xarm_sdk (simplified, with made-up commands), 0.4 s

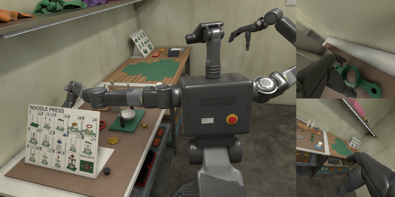R 438 -237 385, 22 19 -96, 71 64 29, 96, tips 15 -12 123, 21 106 124, 4 106 125, -13 107 122, -28 104 102. L 250 841 45, 0 0 -100, 75 -66 0, 94, tips 15 8 124, 24 -102 125, 6 -102 125, -10 -40 66, -21 -39 59. Base. Camera -789 213 736, 87 9 -48, 4 -99 -10
right.set_servo_cartesian([437.9, -236.5, 385.5, 163.2, 0.1, 131.9])
right.set_gripper_position(850)
right.move_thumb(15.0, -12.1, 123.1)
right.move_index(21.1, 105.7, 124.2)
right.move_middle(4.0, 106.4, 125.3)
right.move_ring(-12.5, 106.8, 121.6)
right.move_little(-28.2, 104.4, 102.2)
left.set_servo_cartesian([250.2, 840.9, 45.0, -179.9, -0.2, 48.9])
left.set_gripper_position(836)
left.move_thumb(14.8, 7.7, 124.3)
left.move_index(23.8, -101.5, 125.3)
left.move_middle(6.0, -101.9, 125.3)
left.move_ring(-10.0, -40.3, 66.2)
left.move_little(-21.1, -39.1, 59.4)
base.move(0.0, 0.0, 0.0)

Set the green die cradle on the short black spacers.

right.set_servo_cartesian([437.8, -236.5, 385.5, 163.2, 0.0, 131.9])
right.move_thumb(14.9, -12.0, 123.1)
right.move_index(21.1, 105.6, 124.3)
right.move_middle(3.9, 106.3, 125.3)
right.move_ring(-12.6, 106.7, 121.6)
right.move_little(-28.2, 104.3, 102.2)
left.set_servo_cartesian([250.6, 840.7, 32.8, -179.9, -0.2, 48.9])
left.set_gripper_position(825)
left.move_thumb(14.8, 6.2, 124.3)
left.move_index(23.8, -100.1, 125.3)
left.move_middle(6.0, -100.4, 125.3)
left.move_ring(-10.1, -40.5, 66.6)
left.move_little(-21.2, -39.0, 60.0)
base.move(-0.1, 0.2, 0.0)
